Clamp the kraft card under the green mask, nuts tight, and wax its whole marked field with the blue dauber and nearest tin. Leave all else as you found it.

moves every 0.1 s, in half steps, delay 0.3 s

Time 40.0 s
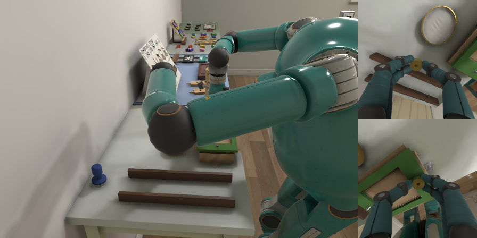C529 R531623473500600499556501583015t500483645i512516646m488516646e555567545 L489618426499600500593500538015t500516644i512485646m488482646e492562352

L610488504498480499500
L601490505499480497500
L587492502501484498500e495508540
L562494500501488498500e496502533
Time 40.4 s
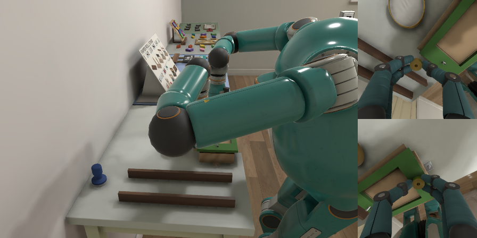C529 R531623473500600499556501583015t500483645i512516646m488516646e555567545 L513616427499600500586501551015t500516644i512485646m488482646e491565356

L539496500500492500500
hold
L504498502
L500500500499500497500
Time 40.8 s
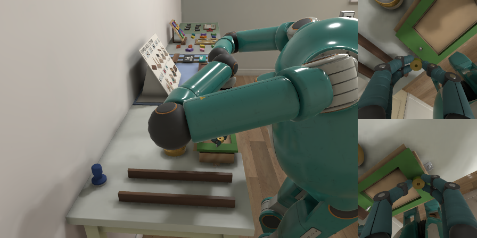C529 R531623473500600499556500583015t500483645i512516646m488516646e555567545 L528615427500600500581500559015t500516644i512485646m488482646e490566363

hold
hold
Lt500487495m500513495
hold
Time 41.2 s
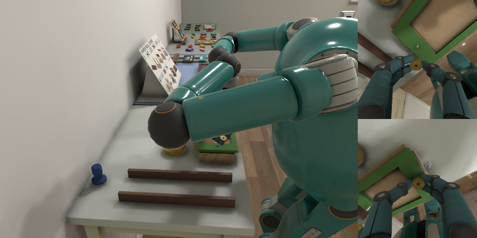C529 R531623473500600499556501583015t500483645i512516646m488516646e555567545 L528615427500600500580500559015t500516644i512485646m488482646e490566364

hold
L494506508499500502500
L489512519497500501500
L483516527494500499500
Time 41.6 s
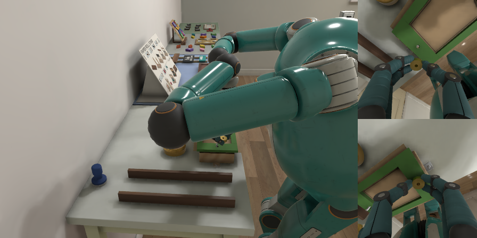C529 R531623473500600499556501583015t500483645i512516646m488516646e555567545 L528615427501600500581500559015t500516645i512485646m488483646e490566364

L482518529493500501500
L488518521
L496518509
L499516502
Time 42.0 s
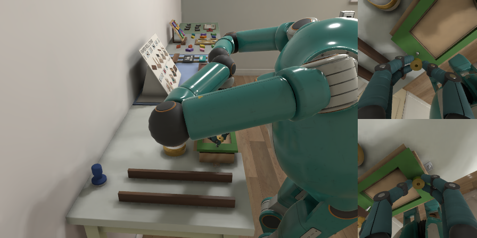C529 R531623473500600499556501583015t500483645i512516646m488516646e555567545 L525618432500600496580502559015t500516645i512485646m488483646e490568369

L499512502
hold
L500502500
hold
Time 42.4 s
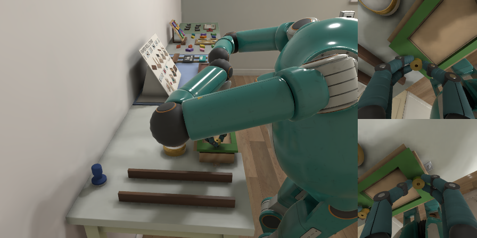C529 R531623473500600499556501583015t500483645i512516646m488516646e555567545 L524621433500600496580503559015t500516645i512485646m488483646e491570370

hold
R500504500 L500504500t500485493m500514494
R500508500501504498500 L500508500t500484493i500511496m500515494
R500506500500524500500 L500506500504500500500
